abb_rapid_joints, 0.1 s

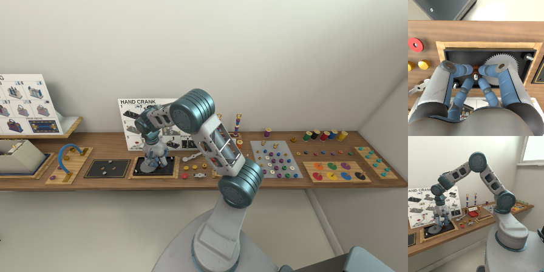R joints 71 -84 34 96 0 49 10, 521 -67 54, 0 0 -100, 100 5 0, 25, tips 0 -23 157, 21 0 156, 0 21 157, -21 0 156. Torso joints 568. Base. Head -43 45. Camera -1 107 743, 52 -48 -71, -68 -73 0
MoveAbsJ [71.4,-83.8,34.4,96.4,0.0,49.3,9.6], vmax, fine, tool0;
g_MoveTo 25.0;
Set_thumb [0.0,-23.0,157.1];
Set_index [21.1,0.0,156.4];
Set_middle [0.0,21.0,156.5];
Set_ring [-21.2,0.0,156.4];
Set_torso [568.2];
Set_base [0.0,0.0,0.0];
Set_head [-43.1,45.0];

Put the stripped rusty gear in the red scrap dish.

MoveAbsJ [71.4,-83.9,35.5,96.9,0.0,47.6,9.6], vmax, fine, tool0;
g_MoveTo 27.8;
Set_thumb [0.0,-23.5,157.3];
Set_index [23.7,0.0,157.2];
Set_middle [0.0,23.6,157.3];
Set_ring [-23.8,0.0,157.2];
